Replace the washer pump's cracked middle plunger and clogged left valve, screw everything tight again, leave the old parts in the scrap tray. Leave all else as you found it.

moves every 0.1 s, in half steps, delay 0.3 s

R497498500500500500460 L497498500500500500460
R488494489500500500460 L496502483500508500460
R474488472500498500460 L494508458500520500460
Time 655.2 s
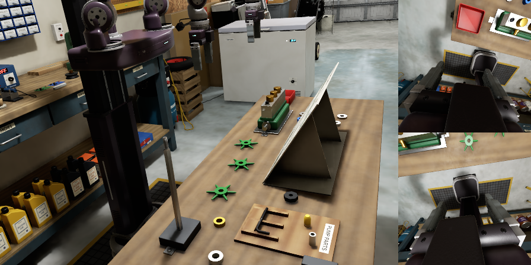C524 R497577570501600500461500408094e461459566 L556575661500600500460500408094e507467655

R457478450500498500462 L493514428500534500488
R443470433500498500500 L494520401500548500500
R433464421500496500500 L493524387499556498500
R428462415500496500500 L492526380499560498500
R426462416498496501500 L492528377499560498500
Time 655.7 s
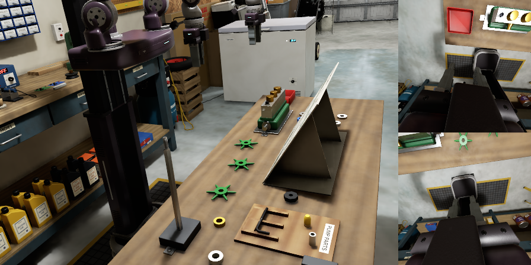C524 R491573563501600500462500408026e457456563 L555578650499600500444500417046e508468650

R426460416498496501500 L491528375499562498500
R430462418498496501500e425484484 L492528377499562498500e504514458
R434466422e436488491 L495528377497562500500
R445472436497498503500e455490495 L494530376498562501500
R459478453498496504500e472492497 L496528374500560500500
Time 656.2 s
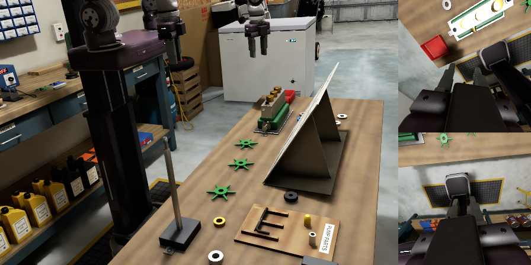C524 R473563540502600501465502406026e439448553 L554585618500600501409500459046e510473632

R472484469e482496500 L495528380499560498500
R482490481e490498500 L496526387497556500500
R491494492e497498500 L495522406497548500500
Re500498500 L496516426497538500500
L498510450496526498500
